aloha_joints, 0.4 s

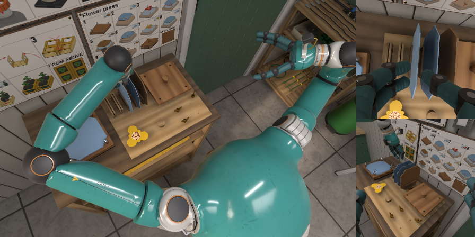R joints 48 86 63 137 -61 81 -68, 317 -218 390, 66 67 -34, 74 -66 15, 126, tips 0 -75 146, 12 74 147, -12 74 147. L joints 132 73 -74 107 -86 86 -22, 561 157 215, 39 -8 -92, 4 -99 10, 13, tips 0 16 146, 12 -14 147, -12 -15 147. Torso joints 350. Base. Camera 83 292 892, 32 -31 -89, -54 -84 10
[2.303, 1.278, -1.289, 1.870, -1.500, 1.495, -0.377, 0.11, 0.000, 0.016, 0.146, 0.012, -0.014, 0.147, -0.012, -0.015, 0.147, 0.839, 1.497, 1.103, 2.390, -1.070, 1.414, -1.190, 1.00, 0.000, -0.075, 0.146, 0.012, 0.074, 0.147, -0.012, 0.074, 0.147, 0.350, 0.000, 0.000, 0.000]

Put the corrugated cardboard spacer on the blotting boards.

[2.346, 0.998, -1.327, 1.706, -1.556, 1.553, -0.330, 0.10, 0.000, 0.016, 0.146, 0.012, -0.014, 0.147, -0.012, -0.015, 0.147, 0.839, 1.498, 1.103, 2.390, -1.069, 1.412, -1.189, 1.00, 0.000, -0.075, 0.146, 0.012, 0.074, 0.147, -0.012, 0.074, 0.147, 0.350, 0.000, 0.000, 0.000]
